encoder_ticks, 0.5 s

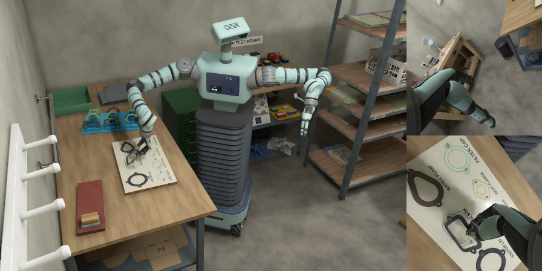R joints 68 62 -63 91 -143 102 62, 551 -333 73, 47 -58 -66, -44 49 -75, 0, tips 14 35 104, 17 45 105, 4 43 105. L joints -50 75 66 131 106 -74 39, 322 459 223, 0 0 -100, -100 0 0, 81, tips 13 10 103, 18 -89 104, 3 -89 105. Torso joints 214. Base. Camera 1857 388 1126, -81 -23 -54, -28 96 1
2817,2749,1335,3085,426,3213,2752,0,14,35,104,17,45,105,4,43,105,1483,2900,2795,3536,3252,1203,2493,81,13,10,103,18,-89,104,3,-89,105,214,0,0,2048

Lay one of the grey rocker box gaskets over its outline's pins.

2858,2723,1280,3036,429,3259,2676,0,14,48,99,17,37,102,4,38,102,1483,2899,2796,3537,3252,1203,2493,81,13,10,103,18,-89,104,3,-89,105,214,0,0,2048
